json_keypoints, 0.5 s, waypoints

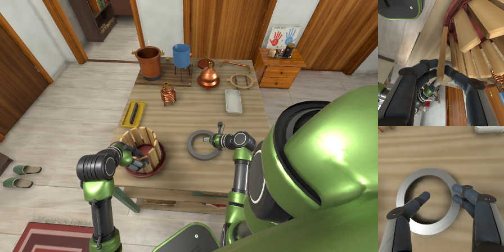R 441 -406 842, 57 -25 -78, -45 -89 -5, 43, tips 0 -30 146, 12 29 147, -12 30 146. L 455 -46 959, -3 -50 -86, 100 -9 1, 6, tips 0 11 144, 12 -11 146, -12 -12 146. Base. Head -32 53. Camera 95 -40 1594, 51 -32 -80, -53 -85 0
{"right": {"points": [372.3, -376.9, 936.0, 454.8, -378.4, 843.3, 426.6, -434.4, 840.4], "thumb": [0.0, -30.3, 145.9], "index": [11.5, 29.4, 146.7], "middle": [-11.5, 29.6, 146.3]}, "left": {"points": [458.3, 14.2, 1062.3, 467.4, -47.1, 958.8, 441.8, -45.0, 958.4], "thumb": [0.0, 11.4, 144.2], "index": [11.5, -11.2, 146.5], "middle": [-11.5, -11.6, 146.2]}, "base": [0.0, 0.0, 0.000], "head": [-0.557, 0.924]}

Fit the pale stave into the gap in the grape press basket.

{"right": {"points": [379.0, -396.5, 938.0, 430.2, -402.2, 825.3, 387.3, -447.3, 825.2], "index": [11.5, 29.1, 146.6], "middle": [-11.5, 29.8, 146.3]}, "left": {"points": [459.0, 15.5, 1062.2, 465.2, -45.2, 958.4, 445.3, -43.5, 958.1], "thumb": [0.0, -10.0, 132.5], "index": [11.5, 7.4, 137.9], "middle": [-11.5, 7.4, 137.2]}, "base": [0.1, 0.0, 0.000]}
